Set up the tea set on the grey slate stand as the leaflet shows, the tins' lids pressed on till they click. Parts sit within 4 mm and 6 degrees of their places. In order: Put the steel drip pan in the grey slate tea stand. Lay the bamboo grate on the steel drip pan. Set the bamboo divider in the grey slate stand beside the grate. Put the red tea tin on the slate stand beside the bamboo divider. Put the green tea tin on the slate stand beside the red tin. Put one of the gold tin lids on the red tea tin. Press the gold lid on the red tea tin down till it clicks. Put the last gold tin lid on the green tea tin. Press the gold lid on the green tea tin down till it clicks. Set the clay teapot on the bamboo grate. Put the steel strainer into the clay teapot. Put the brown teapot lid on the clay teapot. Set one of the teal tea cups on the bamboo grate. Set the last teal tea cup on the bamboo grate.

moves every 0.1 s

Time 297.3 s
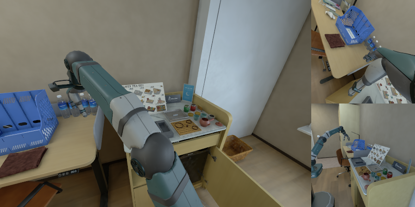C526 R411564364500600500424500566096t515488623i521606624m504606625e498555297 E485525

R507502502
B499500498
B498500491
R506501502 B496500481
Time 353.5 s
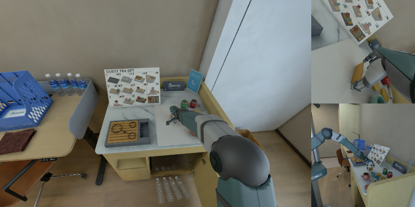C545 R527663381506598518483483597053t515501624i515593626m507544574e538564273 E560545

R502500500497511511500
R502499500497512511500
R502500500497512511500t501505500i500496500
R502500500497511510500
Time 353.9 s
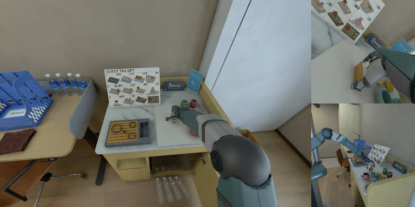C545 R527663381493599513503487599052t515501624i515592626m507544574e539565273 E560545

R502500500498511510500t500505500i500496500
R503500500498512511500t500505500i500496500
R503500500497512511500t500505500i500496500
R502500500497511510500i500496500
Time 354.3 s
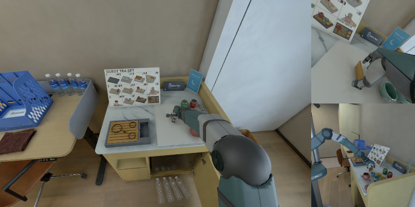C545 R528663381480597512521492597043t515508624i515587626m507544574e539565273 E560545

R502500500498510509500t500504500i500496500
R502500500498509508500t500504500i500495500
R501500500498507506500t500504500
R501499500499506505500t500504500i500495500
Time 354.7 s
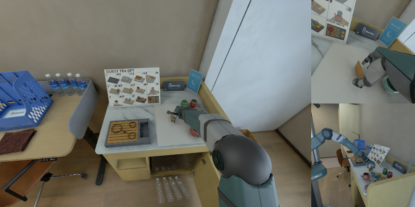C545 R528663381471595512534498594036t515512624i515582626m507544574e540565273 E560545

R501499500499505504500t500503500i500495500
Rt500503500i500495500
Rt500503500i500495500
Rt500504500i500495500
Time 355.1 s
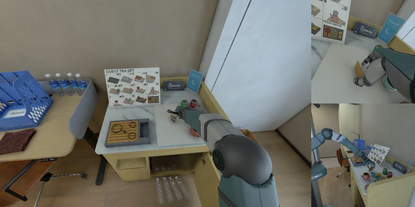C545 R528663381468594513538500592030t515515624i515576626m507544574e540565273 E560545

Rt500504500i500495500
Rt500504500i500494500
Rt500504500i500495500
Rt500504500i500494500
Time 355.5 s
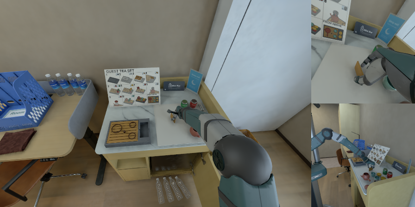C545 R528663381468594513538500592022t515520624i515570626m507544574e540565273 E560545

Rt500504500i500494500
Rt500504500i500494500
Rt500505500i500494500
Rt500505500i500494500
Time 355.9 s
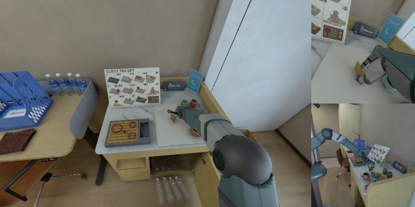C545 R528663381468594513538500592014t515524624i515563626m507544574e540565273 E560545

Rt500505500i501494500
Rt500505500i501494500
Rt500505500i501494500
Rt500505500i501494500
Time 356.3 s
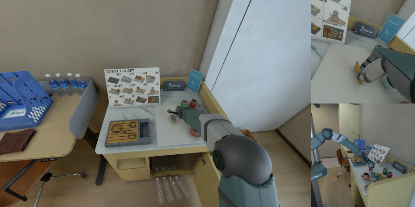C545 R528663381468594513538500592005t515530625i516556626m507544574e540565273 E560545

Rt500505500i501494499
Rt499505500i500496499
Rt500505500
Rt500502500
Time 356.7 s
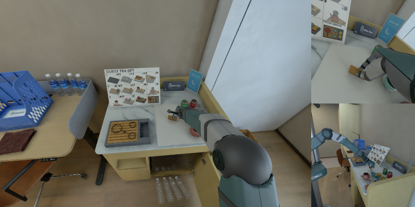C545 R528663381468594513538500592000t515534625i517551625m507544574e540565273 E560545

Rt501505498i501495498m500500499
R499499499t501507497i502491497m500500497
R494493497500499500500
R487486494501498500500m500500497
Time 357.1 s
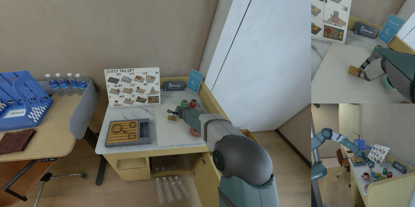C545 R527662381468594513538500593000t515536624i517550625m507544572e540564272 E560545

R475483488501496500500t501507498m500500497
R464484482500494500500m500500497
R455486478500492500500m500500497
R451487477500491500500
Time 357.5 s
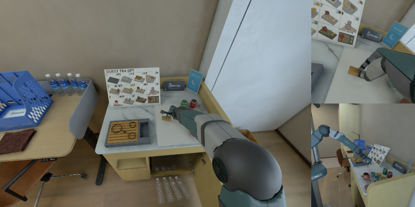C545 R514655374467594511530499595000t515536624i518550625m507544568e535559267 E560545

R449488476500490500500m500500497
R449490476500490500500
R450492476500491500500
R453493478500491500500m500500497
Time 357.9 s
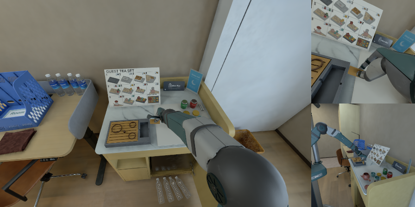C545 R494651365466594507517499599000t515536624i518550625m507544565e529554261 E560545

R459497481500492500500
R466500484500494500500
R476505488500496500500
R484508492500497500500
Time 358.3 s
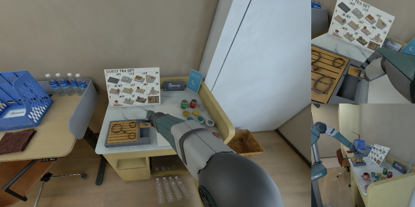C545 R480651358466594504508499600000t515536624i518550625m507544563e524553258 E560545

R492507496
hold
hold
hold
